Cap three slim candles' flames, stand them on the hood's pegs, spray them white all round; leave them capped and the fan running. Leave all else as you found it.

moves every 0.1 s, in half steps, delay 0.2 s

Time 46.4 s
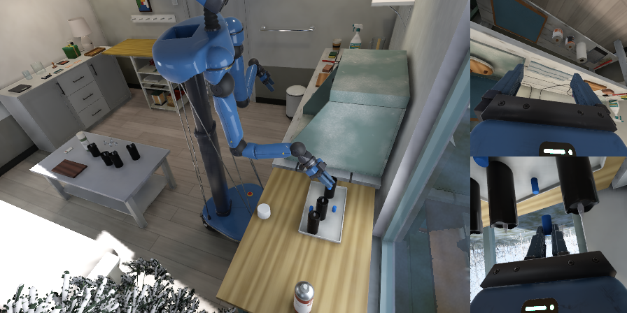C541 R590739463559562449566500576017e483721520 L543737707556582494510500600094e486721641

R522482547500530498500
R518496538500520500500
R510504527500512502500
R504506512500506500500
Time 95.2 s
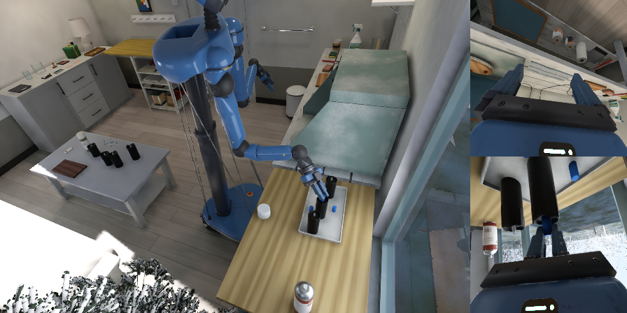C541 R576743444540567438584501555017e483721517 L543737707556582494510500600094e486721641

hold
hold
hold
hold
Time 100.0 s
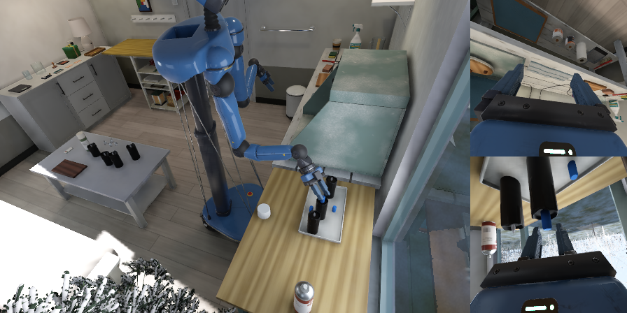C541 R576741444541568439583501556031e483721517 L543737707556582494510500600094e486721641

R476516524514480512500
R474512525514476512500
R473510523512476512500
R477510518512480510500
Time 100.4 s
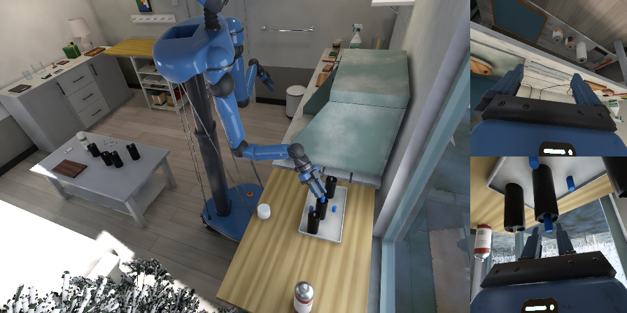C541 R572743449543575451574501567031e480721518 L543737707556582494510500600094e486721641

R485510510510486509500
R491506506505490505500
hold
hold
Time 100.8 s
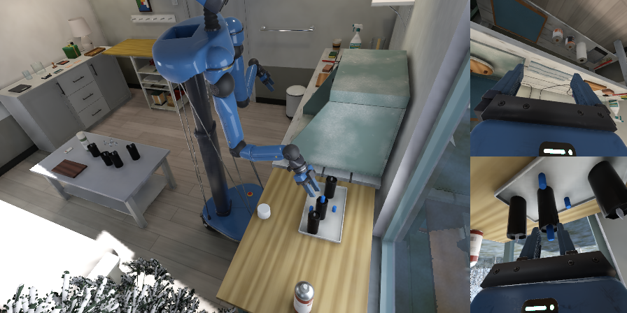C541 R568745452544582463564500576034e479721518 L543737707556582494510500600094e486721641

R500500500
hold
hold
hold
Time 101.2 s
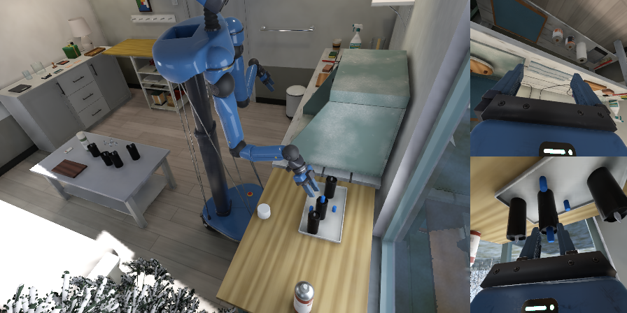C541 R567745452544582464564500577034e479721518 L543737707556582494510500600094e486721641

hold
hold
hold
hold
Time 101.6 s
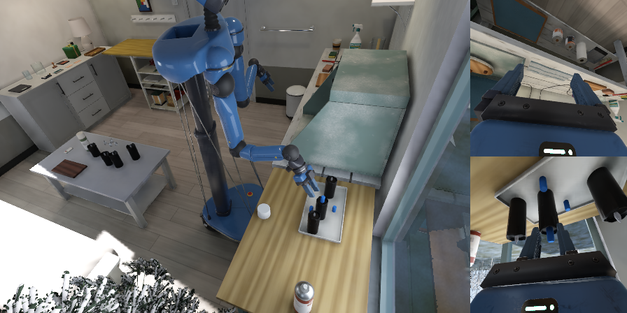C541 R567745452544582464564500577034e479721518 L543737707556582494510500600094e486721641

hold
hold
hold
hold
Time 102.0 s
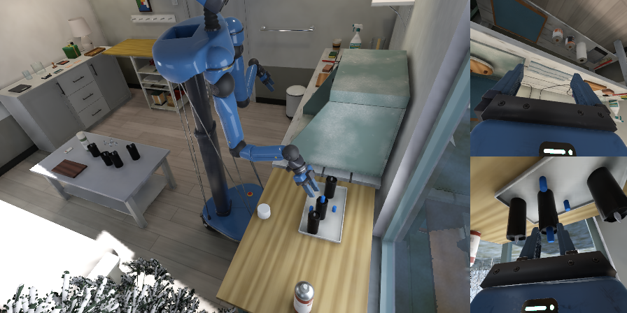C541 R567745452544582463564500577034e479721518 L543737707556582494510500600094e486721641

hold
hold
hold
hold
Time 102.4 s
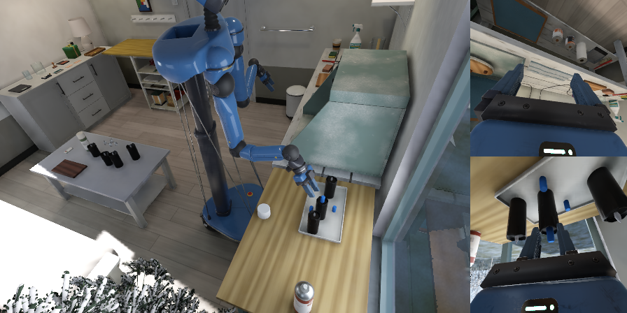C541 R567745452544582463564500577034e479721518 L543737707556582494510500600094e486721641

hold
hold
hold
hold
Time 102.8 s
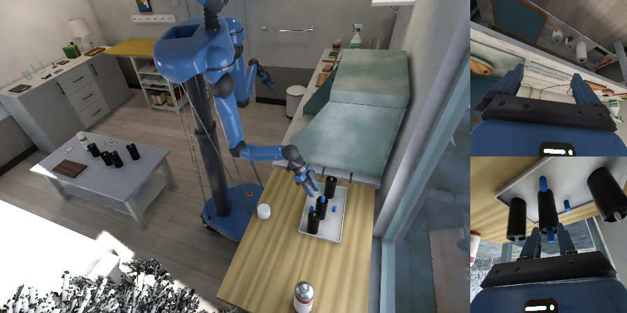C541 R567745452544582463564500577034e479721518 L543737707556582494510500600094e486721641

hold
hold
hold
hold
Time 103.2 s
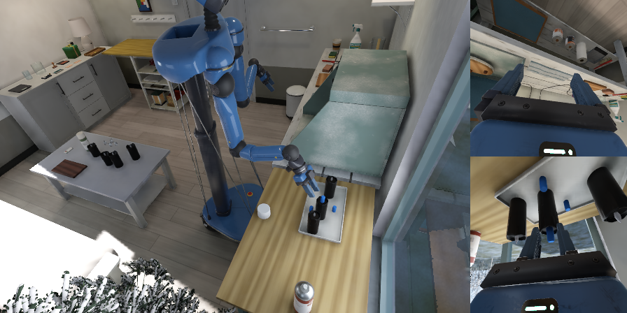C541 R567745452544582463564500577034e479721518 L543737707556582494510500600094e486721641

hold
hold
hold
hold
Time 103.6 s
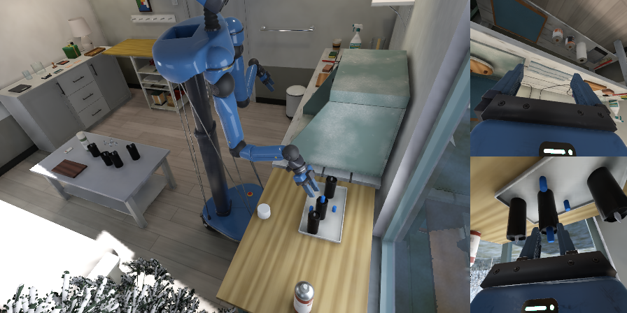C541 R567745452544582463564500577034e479721518 L543737707556582494510500600094e486721641

hold
hold
hold
hold
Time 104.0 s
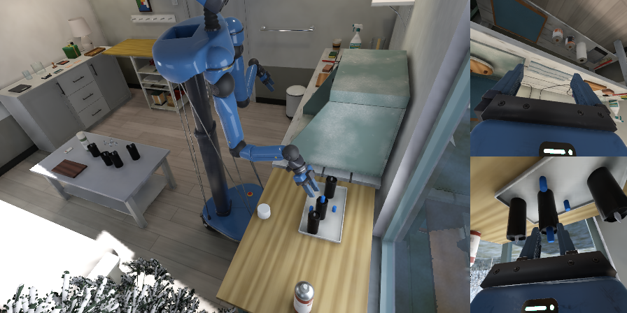C541 R567745452544582463564500577034e479721518 L543737707556582494510500600094e486721641

hold
R500502500500500502495
R500512500502500502500
R500524500
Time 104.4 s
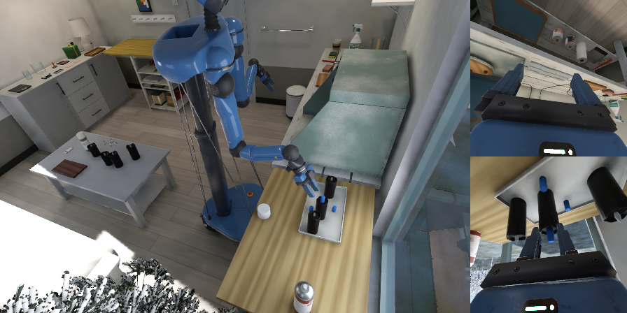C541 R567745452544582464564500577034e480721518 L543737707556582494510500600094e486721641

R500546500
R500566500
R500574502
R500574500
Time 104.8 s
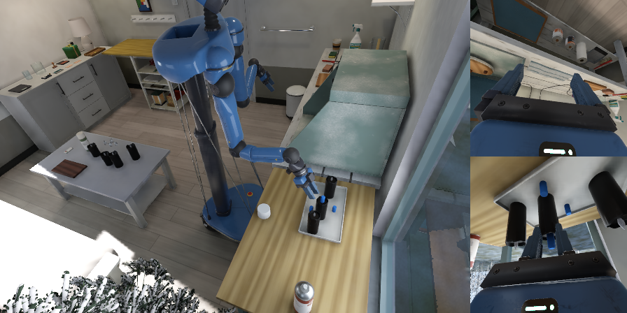C541 R567753452543583464564500577029e478721519 L543737707556582494510500600094e486721641

R500570500
R498562500
R498546500
R498530500500500500497
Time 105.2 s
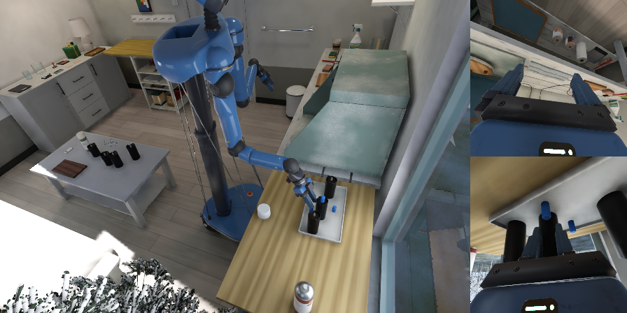C541 R568769452543583464564500577029e477721520 L543737707556582494510500600094e486721641

R500516500
hold
R500500500
R500500500500500500483
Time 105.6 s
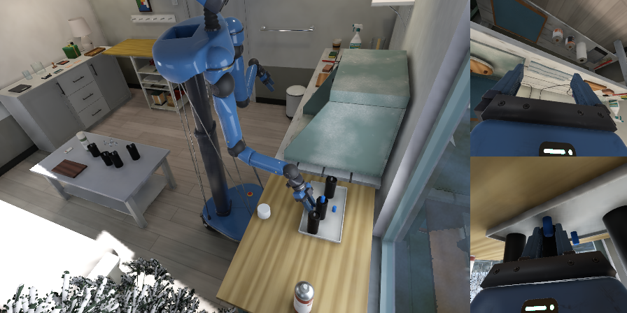C541 R567775452543583464564500577027e477721520 L543737707556582494510500600094e486721641

hold
hold
hold
hold
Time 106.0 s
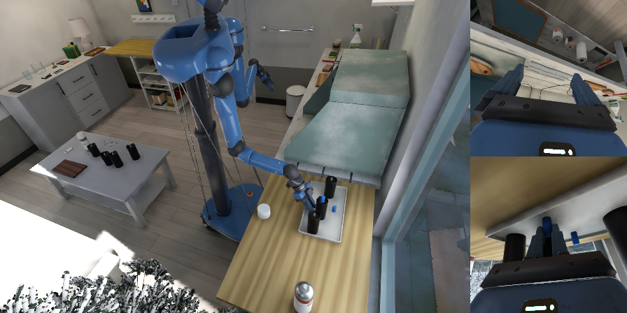C541 R567775452543583464564500577017e477721520 L543737707556582494510500600094e486721641

hold
hold
hold
hold
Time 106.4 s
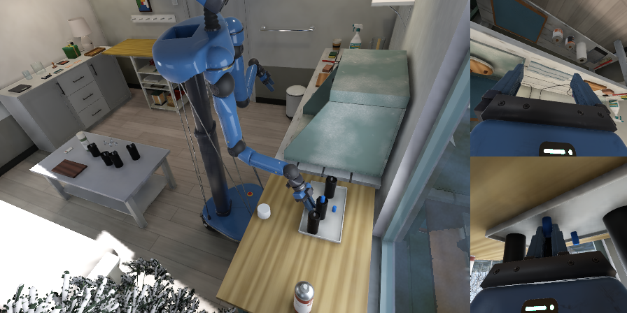C541 R567775452543583464564500577017e477721520 L543737707556582494510500600094e486721641

hold
hold
hold
hold
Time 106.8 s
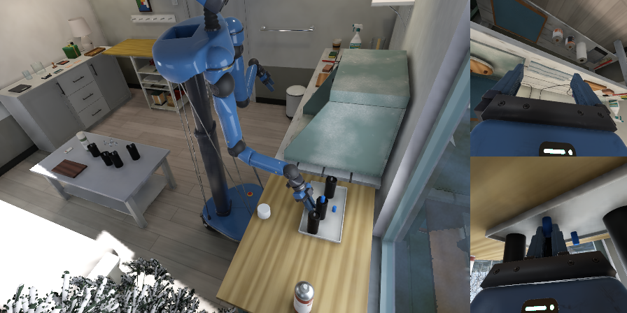C541 R567775452543583464564500577017e477721520 L543737707556582494510500600094e486721641

hold
hold
hold
hold
